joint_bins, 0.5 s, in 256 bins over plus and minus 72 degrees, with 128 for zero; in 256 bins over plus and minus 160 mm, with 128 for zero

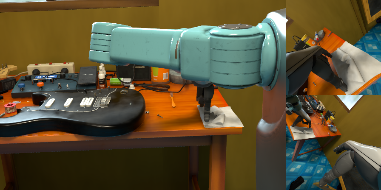R joints 110 46 -73 125 72 -82 54, 520 -120 200, 0 0 -100, 91 42 0, 96, tips 15 -12 123, 21 106 124, 4 106 125. L joints 107 52 -105 117 44 -63 77, 580 211 25, 1 1 -100, -100 4 -1, 71, tips 15 12 123, 15 -105 124, 6 -43 74. Torso joints 128. Camera -482 396 453, 94 0 -33, -1 -100 -4

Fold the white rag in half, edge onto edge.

128 128 128 128 128 128 128 255 128 128 128 128 128 128 128 128 128 125 128 127 127 125 130 129 189 128 128 128 128 128 128 128 128 128 128
